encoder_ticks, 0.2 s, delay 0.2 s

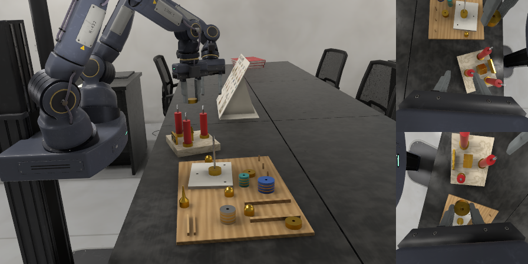R joints -40 41 -4 92 -16 61 108, 421 39 217, 0 -1 -100, 88 48 0, 35. L joints -7 31 -18 92 17 61 71, 490 190 207, -1 -44 -90, -100 3 0, 54. Torso joints 505. Base. Camera 481 -1149 483, -4 95 -31, 100 2 -6
1595,2514,2006,3090,1867,2741,3272,35,1974,2402,1848,3096,2241,2739,2855,54,505,0,0,2048

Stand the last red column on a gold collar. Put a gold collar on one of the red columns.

1554,2562,2010,3086,1875,2709,3322,29,1947,2379,1821,3099,2260,2709,2968,54,505,0,0,2048
